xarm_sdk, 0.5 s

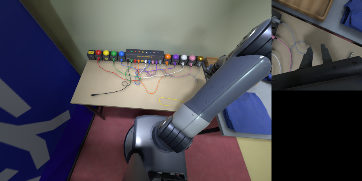R 477 -339 118, 24 -25 -94, -76 -65 -1, 25. Base. Head 5 62. Camera 5 158 729, 47 4 -88, 9 -100 0
arm.set_servo_cartesian([476.6, -338.6, 118.3, -179.1, -20.3, -49.5])
arm.set_gripper_position(193)
base.move(0.0, 0.0, 0.0)
head.move(5.0, 61.9)

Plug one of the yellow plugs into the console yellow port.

arm.set_servo_cartesian([357.7, -324.9, 72.8, -179.4, -20.4, -79.5])
base.move(0.1, 0.0, 0.0)
